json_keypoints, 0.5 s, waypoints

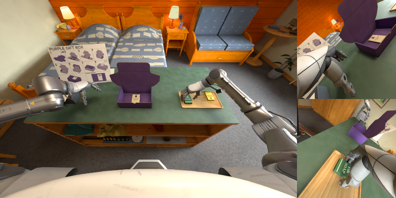R 604 -306 31, 0 0 -100, 1 100 0, 66, tips 12 10 134, 25 92 135, 7 92 136, -11 93 131. L 549 355 129, 4 -2 -100, -93 35 -5, 104, tips 9 10 133, 25 -113 135, 6 -112 135, -11 -113 131. Base. Head 0 52. Camera 159 -1 625, 60 0 -80, 0 -100 0
{"right": {"points": [604.5, -305.9, 151.4, 604.0, -348.8, 31.5, 604.7, -263.2, 31.3], "thumb": [12.0, 10.3, 134.1], "index": [24.6, 92.2, 135.4], "middle": [6.6, 92.1, 135.6], "ring": [-11.2, 92.5, 131.4]}, "left": {"points": [543.7, 357.2, 248.8, 491.0, 376.9, 126.0, 606.6, 333.1, 131.8], "thumb": [8.7, 10.3, 133.0], "index": [25.0, -112.8, 134.7], "middle": [6.4, -112.4, 135.1], "ring": [-11.0, -112.6, 130.9]}, "base": [0.0, 0.0, 0.000], "head": [-0.002, 0.909]}

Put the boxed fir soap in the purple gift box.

{"right": {"points": [605.3, -308.8, 149.4, 604.7, -351.9, 29.5, 605.5, -266.3, 29.3], "thumb": [11.8, 10.0, 134.0], "index": [24.6, 92.3, 135.4], "middle": [6.7, 91.1, 135.6], "ring": [-11.2, 92.3, 131.4]}, "left": {"points": [543.6, 356.9, 249.0, 491.0, 376.7, 126.2, 606.5, 332.8, 132.0], "thumb": [9.0, 10.4, 133.2], "index": [25.1, -112.8, 134.9], "middle": [6.7, -113.2, 135.3], "ring": [-11.0, -112.8, 130.9]}, "base": [-0.1, 0.0, 0.000]}
